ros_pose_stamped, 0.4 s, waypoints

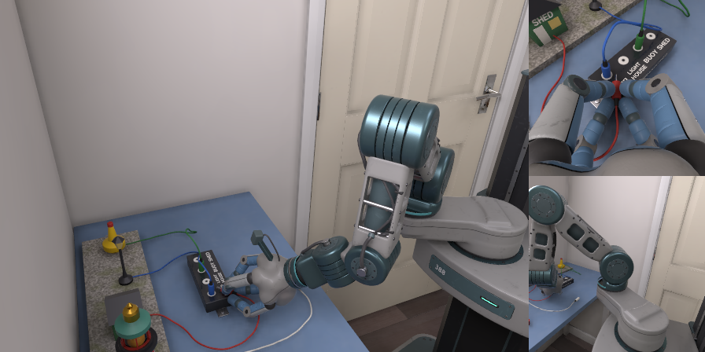R 540 -253 44, 42 -69 -59, -82 -1 -57, 14, tips 0 -17 158, 18 0 157, 0 17 158, -17 0 158. Camera 881 338 699, -50 -72 -48, -82 57 1
pose: {position: {x: 0.5396, y: -0.2529, z: 0.0439}, orientation: {x: 0.548, y: -0.703, z: 0.450, w: 0.054}}
gripper: {position: 0.0140}
thumb: {thumb_x: 0.0000, thumb_y: -0.0165, thumb_z: 0.1575}
index: {index_x: 0.0184, index_y: 0.0000, index_z: 0.1573}
middle: {middle_x: 0.0000, middle_y: 0.0165, middle_z: 0.1579}
ring: {ring_x: -0.0173, ring_y: 0.0000, ring_z: 0.1578}

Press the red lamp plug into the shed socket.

pose: {position: {x: 0.5400, y: -0.2527, z: 0.0440}, orientation: {x: 0.548, y: -0.702, z: 0.451, w: 0.054}}
gripper: {position: 0.0050}
thumb: {thumb_x: 0.0000, thumb_y: -0.0099, thumb_z: 0.1575}
index: {index_x: 0.0107, index_y: 0.0000, index_z: 0.1573}
middle: {middle_x: 0.0000, middle_y: 0.0142, middle_z: 0.1572}
ring: {ring_x: -0.0163, ring_y: 0.0000, ring_z: 0.1578}
